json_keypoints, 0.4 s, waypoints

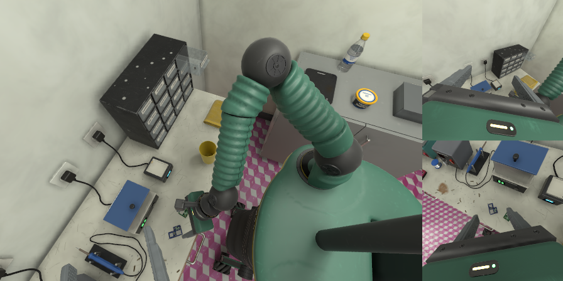R 423 61 148, 43 28 -86, 56 -83 0, 75. L 448 158 523, 66 -62 -42, -72 -69 -10, 110. Base. Camera 294 99 884, 16 -43 -89, -95 -30 -3
{"right": {"points": [371.9, 27.0, 251.5, 396.7, 100.4, 148.3, 449.5, 21.4, 148.5]}, "left": {"points": [368.7, 233.2, 574.0, 400.8, 113.7, 516.4, 494.3, 203.1, 529.7]}, "base": [0.0, 0.0, 0.000]}

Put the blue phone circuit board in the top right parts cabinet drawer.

{"right": {"points": [377.3, 31.1, 238.4, 407.8, 95.2, 135.1, 448.3, 35.7, 135.3]}, "left": {"points": [368.7, 233.3, 573.9, 400.8, 113.8, 516.3, 494.2, 203.2, 529.8]}, "base": [0.0, -0.2, 0.000]}
